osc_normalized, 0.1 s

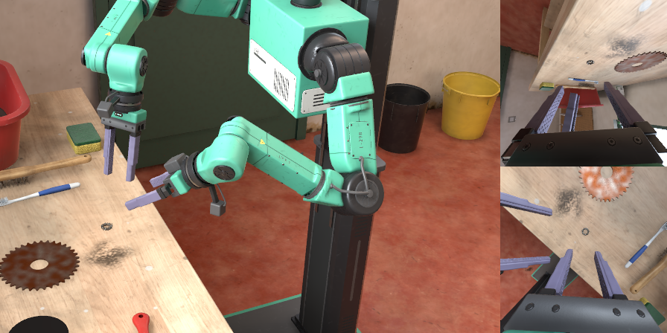R 505 78 991, 16 13 -98, 64 -77 0, 43. L 477 158 981, 50 -64 -59, 77 63 -3, 80. Camera 862 1395 1829, -38 -77 -52, -91 42 4

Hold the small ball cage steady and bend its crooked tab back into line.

done
